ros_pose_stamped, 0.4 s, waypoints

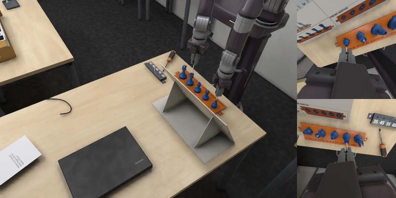R 384 83 175, 0 0 -100, 34 -94 0, 8. L 385 286 116, -1 0 -100, -55 -83 1, 8. Base. Camera 1100 761 942, -36 -56 -75, -85 53 0
right_pose: {position: {x: 0.3843, y: 0.0832, z: 0.1751}, orientation: {x: 0.985, y: 0.172, z: -0.002, w: 0.002}}
right_gripper: {position: 0.0078}
left_pose: {position: {x: 0.3855, y: 0.2856, z: 0.1160}, orientation: {x: 0.957, y: -0.290, z: -0.003, w: 0.002}}
left_gripper: {position: 0.0078}
base: {forward: 0.0000, left: 0.0000, turn_left: 0.000}

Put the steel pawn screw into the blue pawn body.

right_pose: {position: {x: 0.3846, y: 0.0829, z: 0.1611}, orientation: {x: 0.984, y: 0.176, z: -0.004, w: 0.001}}
right_gripper: {position: 0.0000}
left_pose: {position: {x: 0.3860, y: 0.2858, z: 0.1012}, orientation: {x: 0.957, y: -0.290, z: -0.008, w: 0.019}}
left_gripper: {position: 0.0000}
base: {forward: 0.0000, left: 0.0007, turn_left: 0.000}
